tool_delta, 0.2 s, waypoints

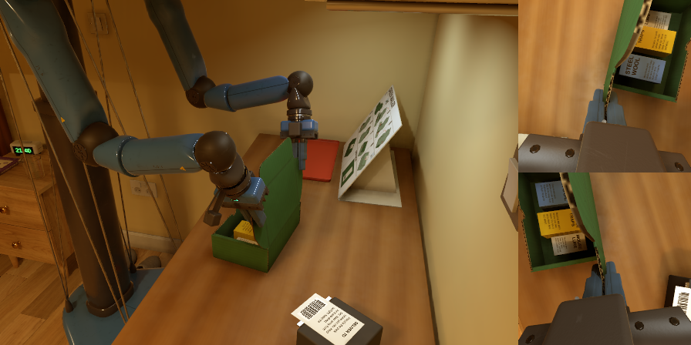R -3 510 745, 34 88 33, 89 -18 -42, 7. L 110 509 1000, -1 88 -48, -92 18 35, 7. Base. Camera 679, 0 47 88, 100 0 0

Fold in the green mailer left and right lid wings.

R501499498499500500499 L500500499500500500498 B500500500
